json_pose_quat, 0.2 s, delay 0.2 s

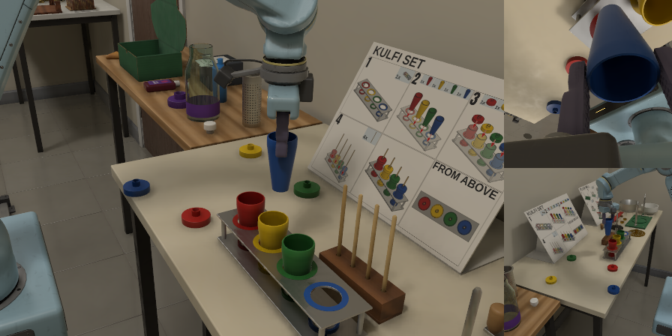R 535 -134 196, 0 1 -100, -51 -86 -1, 45. Camera 155 -761 496, 42 80 -44, 89 -46 1
{"arm": {"position": [0.535, -0.134, 0.196], "rotation": [0.004, -0.964, 0.264, -0.001], "gripper": 0.045}}

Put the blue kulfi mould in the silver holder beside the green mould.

{"arm": {"position": [0.516, -0.235, 0.199], "rotation": [0.000, -0.964, 0.264, -0.001], "gripper": 0.041}}
